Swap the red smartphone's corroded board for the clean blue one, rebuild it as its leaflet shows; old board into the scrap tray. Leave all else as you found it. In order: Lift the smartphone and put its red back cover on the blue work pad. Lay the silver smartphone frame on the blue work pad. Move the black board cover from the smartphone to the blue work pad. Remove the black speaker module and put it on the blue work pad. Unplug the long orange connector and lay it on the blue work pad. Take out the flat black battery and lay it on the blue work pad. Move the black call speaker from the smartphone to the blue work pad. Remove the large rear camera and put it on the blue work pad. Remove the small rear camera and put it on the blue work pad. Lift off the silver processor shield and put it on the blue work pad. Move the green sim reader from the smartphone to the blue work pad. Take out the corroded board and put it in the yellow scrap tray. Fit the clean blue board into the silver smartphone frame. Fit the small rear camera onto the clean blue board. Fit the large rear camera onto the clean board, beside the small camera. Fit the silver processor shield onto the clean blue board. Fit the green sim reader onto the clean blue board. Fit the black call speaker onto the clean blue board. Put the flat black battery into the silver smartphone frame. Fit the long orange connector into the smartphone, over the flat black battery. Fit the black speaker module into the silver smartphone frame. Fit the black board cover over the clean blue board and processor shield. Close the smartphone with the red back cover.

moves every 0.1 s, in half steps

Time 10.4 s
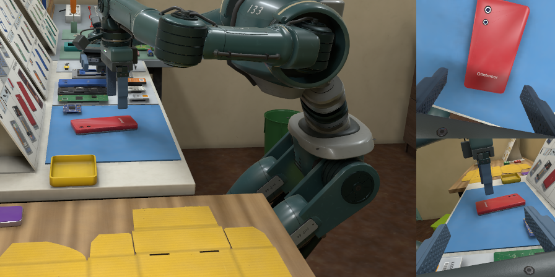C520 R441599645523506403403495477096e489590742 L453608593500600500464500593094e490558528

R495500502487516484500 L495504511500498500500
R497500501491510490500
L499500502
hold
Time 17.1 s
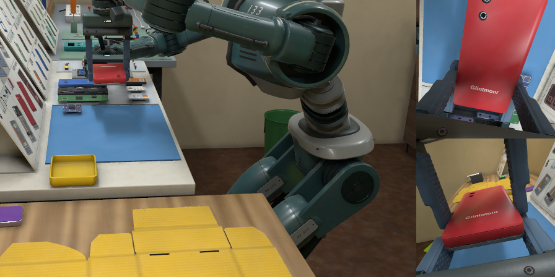C520 R447596609518500402402500482071e478598726 L446593611500600500402500482071e483546548

L500482500
L500482500
L500484500
L500486500
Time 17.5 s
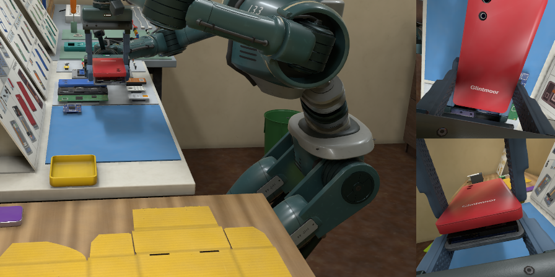C520 R447596609518499402402500482071e478598726 L445590611500600500402500482071e484545548

L500486500
L500484500
L500488500
L500494500
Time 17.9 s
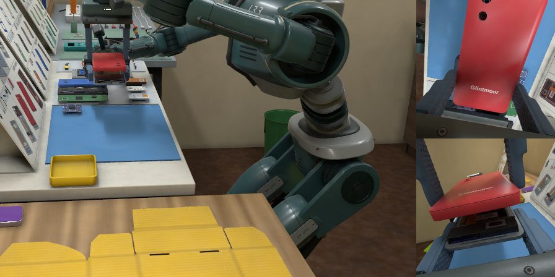C520 R447596609518499402402500482071e478598726 L445587611500600500402500482071e484543549

hold
hold
hold
L513500484
L525498467
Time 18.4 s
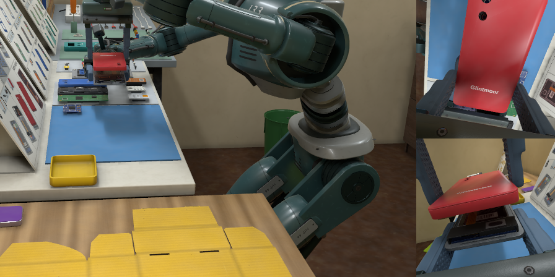C520 R447596609518499402402500482071e478598726 L447587610500600500402500482071e485543547

L535496454
R500500500 L541498446
L549500436e537496429
L556502426500498500500
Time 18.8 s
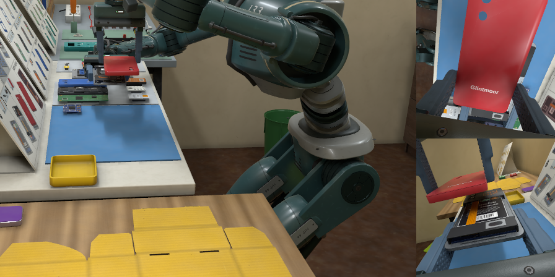C520 R447596609518499402402500482071e478598726 L454586601500600500402500482071e490543534

L564510419
L566522413498500499500
L560546422
L550570435
